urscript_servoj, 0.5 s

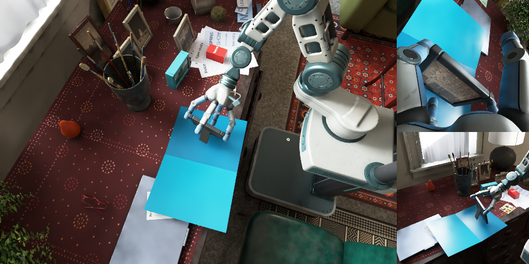R joints 23 -13 30 137 -54 4 12, 535 155 136, 19 79 -59, 97 -23 0, 145, tips 0 -81 158, 98 0 156, 0 82 158, -97 0 156. Torso joints 534. Camera 454 480 913, 12 -35 -93, -95 -31 -1
servoj([0.4089, -0.2353, 0.5156, 2.3964, -0.9468, 0.0773, 0.2082])
rq_move(25)
set_thumb([0.000, -0.081, 0.158])
set_index([0.098, 0.000, 0.156])
set_middle([0.000, 0.082, 0.158])
set_ring([-0.097, 0.000, 0.156])
set_torso([0.534])

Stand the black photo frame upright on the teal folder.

servoj([0.4034, -0.2357, 0.5599, 2.3884, -0.9347, 0.0536, 0.1818])
rq_move(48)
set_thumb([0.000, -0.046, 0.160])
set_index([0.097, 0.000, 0.156])
set_middle([0.000, 0.025, 0.155])
